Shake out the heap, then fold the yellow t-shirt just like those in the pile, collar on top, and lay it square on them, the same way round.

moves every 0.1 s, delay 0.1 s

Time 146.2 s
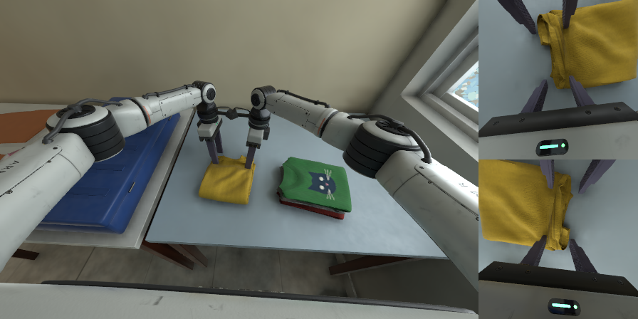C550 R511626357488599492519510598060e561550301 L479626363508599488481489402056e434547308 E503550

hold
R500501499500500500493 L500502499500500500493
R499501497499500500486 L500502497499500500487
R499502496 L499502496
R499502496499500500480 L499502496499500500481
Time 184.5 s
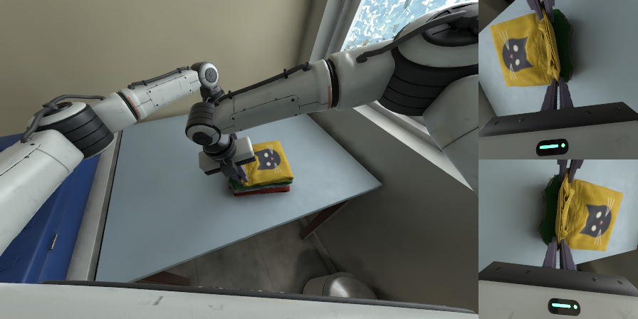C550 R504608323526595516595472512009e553516300 L498609359528596491405527487013e428545308 E503550

R494503499498500513500 L495501500498500512500
R494502499498500513500 L494501499499500513500
R493502499498500513500e522504500 L493502498499500513500
R491502499498500512500e519502499 L492501499498500511500
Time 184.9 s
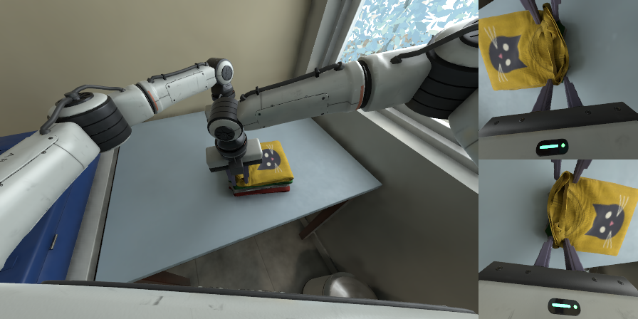C550 R501609322507599513599491513028e564518301 L495609359510599489401508487028e438542309 E503550

R491500499499499510500e515503499 L491500499499500509500
R491499498499499507503e510506500 L491500499499500507500
R494500499499500504500e505504500 L495499499499500504500
L498500500
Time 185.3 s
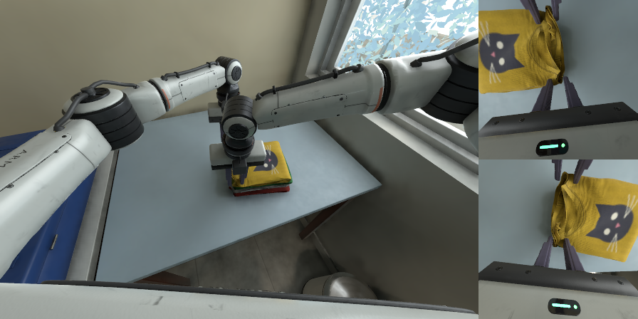C550 R497609322494599512599505513028e571519300 L492609359497599487401496486028e445540309 E503550

hold
R499500500500500500503
R500501500500500500497
hold
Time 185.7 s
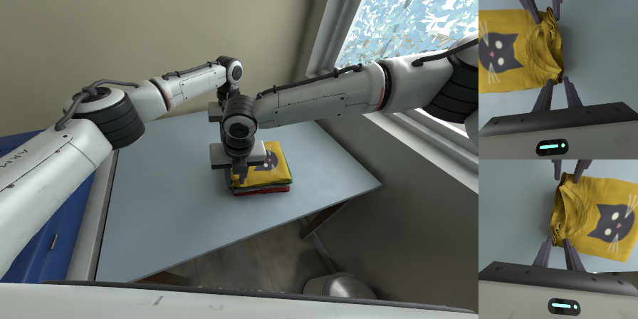C550 R497609322493599511599505513031e571519300 L491609359497599487401495486028e446539309 E503550

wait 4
R499500500500500500503
hold
hold
hold
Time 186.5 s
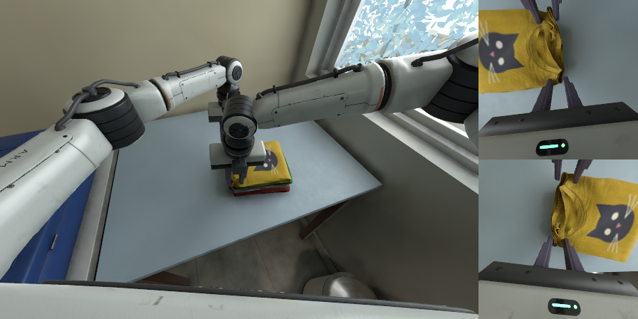C550 R497609322494599512599505513028e571519300 L491609359497599487401495487028e446539309 E503550

R500501500500500500497
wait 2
R501500500500500500509
R500500500500500500507 L499500500500500500509
R498500500 L498500500
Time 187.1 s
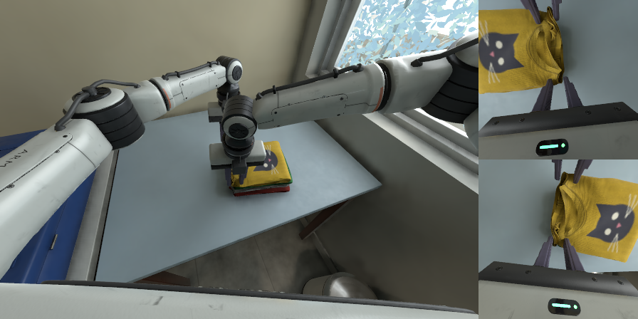C550 R497609322494599512599505513028e571519300 L491609359497599487401495487028e446539309 E503550

R496499500500500500520 L497498500500500500519
R495496500 L496495499
R496493500500500499506 L496492499501500499505e489494501
R497488499500500497500 L496488499501500497500e486492502
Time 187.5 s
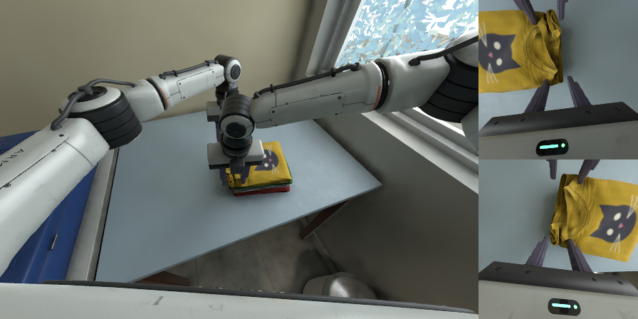C550 R496608322494599512599505513048e570519300 L490608358497599487401495487047e444539309 E503550

R497483499501500496500 L496484500500500496500e484492499
R497479500501500494500 L497480500500500494500e483491500
R497479500501500494503 L498478499501500494503e482492500
R497481500501500495500 L498481499501500495500
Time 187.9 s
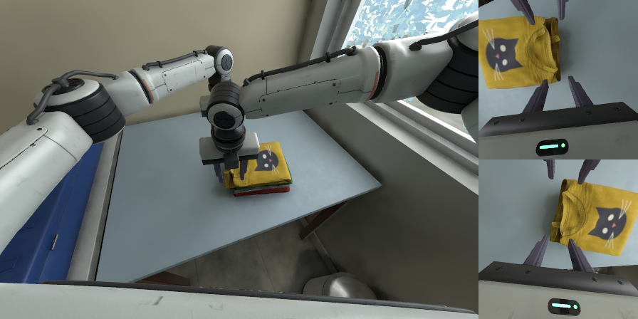C550 R494602322500599512599498513053e565514300 L489602358503599488401501487053e437536309 E503550

R499487500500500497500 L498486500500500496500
R500494500
R500499500500500499500
hold
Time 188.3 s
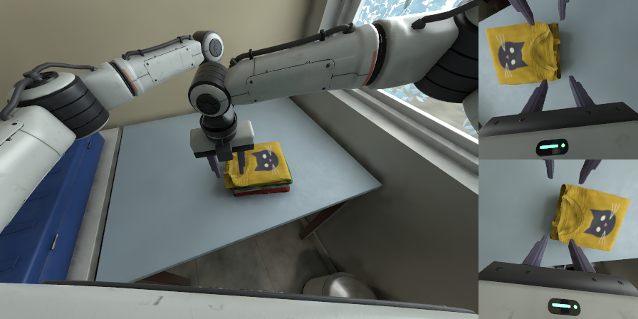C550 R494596321505599513599494513056e562511299 L488595358509599489401507487056e432534309 E503550

L500500500
hold
R499497500500500500511 L499498499500500500511
R496491499 L495492498
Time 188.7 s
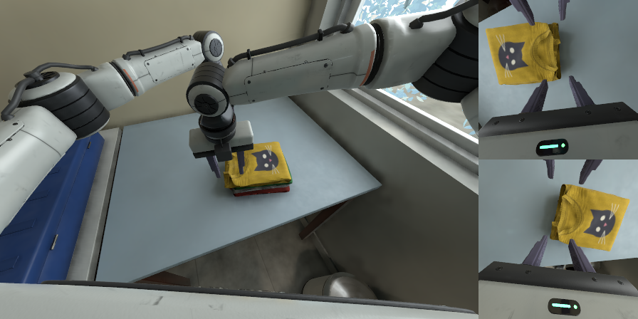C550 R494596321506599513599493513056e561511299 L488595358509599489401507487056e433534309 E503550

R492484497500500500532 L489485496500500500532
R488478495 L483480494
R485475495500500500539 L478479492500500500540
R483478494 L475481491500500500524
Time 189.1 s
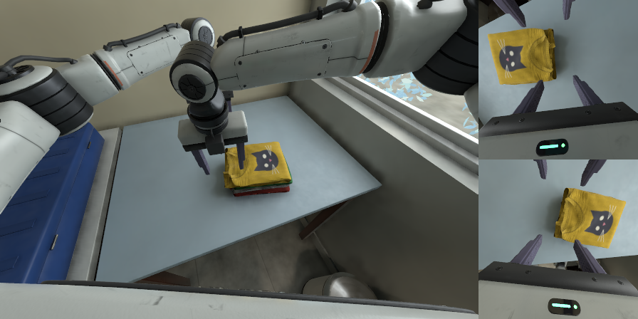C550 R489588320506599513599493513094e559508298 L482588356509599489401507487087e427531308 E503550

R482481494500500500511 L473484491500500500515
R481484493 L472485491e474492492
R480486493500500500511e481492494 L471487489499500500511e474492490
R478488492 L469489488
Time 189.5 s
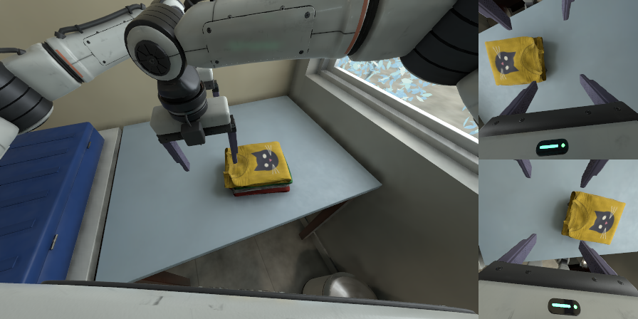C550 R481579317506599513599493513121e552505296 L470581352509599490401508487120e415528305 E503550

R479491493500500500506 L470492490499500500506
R484494494 L476495492
R489497496 L485498494
L493499497
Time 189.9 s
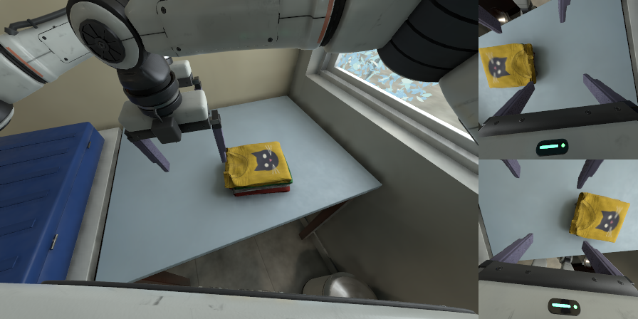C550 R473575314506599512599492513128e544503294 L458578348509599489401508486128e404527301 E503550

R499500500
hold
hold
hold
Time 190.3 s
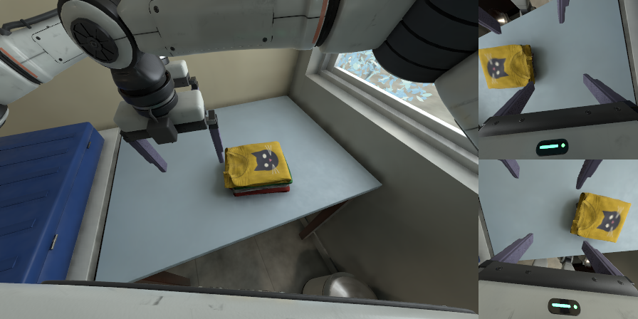C550 R472575314506599513599493513128e542503294 L457578347509599489401507487128e403527300 E503550

hold
hold
hold
hold
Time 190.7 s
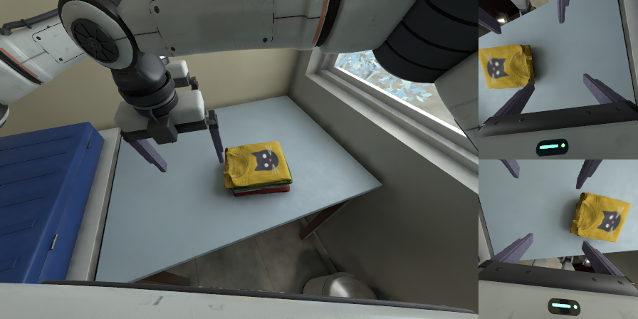C550 R472575314506599513599493513128e542503294 L457578347509599488401507486128e403527300 E503550

hold
hold
hold
hold
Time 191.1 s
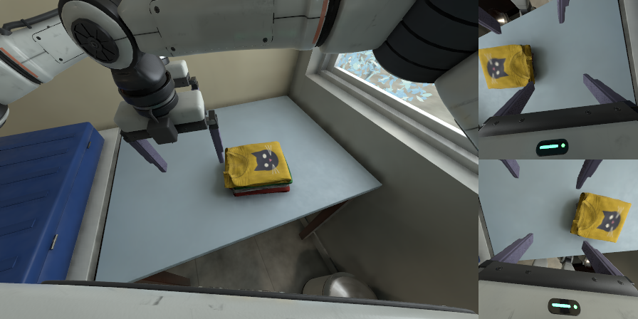C550 R472575314506599513599493513128e542503294 L457578347509599488401507486128e403527300 E503550

done
